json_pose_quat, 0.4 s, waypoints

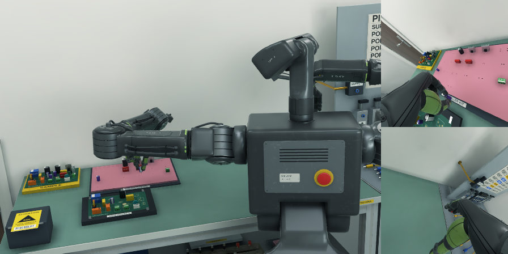R 459 -39 1053, 0 0 -100, 97 -26 0, 96, tips 15 -12 123, 21 106 124, 4 106 125, -13 107 122, -28 104 102. L 360 555 909, 0 -1 -100, -37 -93 1, 0, tips 15 -36 125, 16 -60 126, 6 -43 69, -10 -40 61, -21 -40 56. Base. Camera -1204 83 1559, 94 17 -30, 15 -99 -7
{"right": {"position": [0.459, -0.039, 1.053], "rotation": [0.000, 0.793, 0.609, -0.001], "gripper": 0.096, "thumb": [0.015, -0.012, 0.123], "index": [0.021, 0.106, 0.124], "middle": [0.004, 0.106, 0.125], "ring": [-0.013, 0.107, 0.122], "little": [-0.028, 0.104, 0.102]}, "left": {"position": [0.360, 0.555, 0.909], "rotation": [0.004, 0.982, -0.187, -0.001], "gripper": 0.000, "thumb": [0.015, -0.036, 0.125], "index": [0.016, -0.060, 0.126], "middle": [0.006, -0.043, 0.069], "ring": [-0.010, -0.040, 0.061], "little": [-0.021, -0.040, 0.056]}, "base": [0.000, 0.000, 0.000]}

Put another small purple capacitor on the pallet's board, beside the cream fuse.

{"right": {"position": [0.459, -0.038, 1.053]}, "left": {"position": [0.287, 0.575, 0.908], "rotation": [0.007, 0.991, 0.136, -0.006], "thumb": [0.016, -0.041, 0.123], "index": [0.017, -0.055, 0.125], "middle": [0.006, -0.043, 0.070], "ring": [-0.010, -0.040, 0.062], "little": [-0.020, -0.039, 0.056]}}
